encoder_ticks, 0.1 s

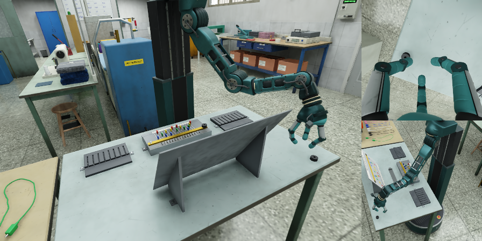R joints -13 36 71 -19 -72 -152, 620 91 896, -1 -1 -100, -97 26 1, 46, tips 0 -31 153, 27 16 153, -27 16 152. Torso joints 708. Base. Camera 836 -685 1375, -70 53 -48, 63 78 -6
1898,2452,2860,1835,1228,319,46,0,-31,153,27,16,153,-27,16,152,708,0,0,2048

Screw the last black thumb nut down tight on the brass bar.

1900,2539,2652,1836,1359,341,46,0,-31,153,27,15,152,-27,15,152,708,0,0,2048
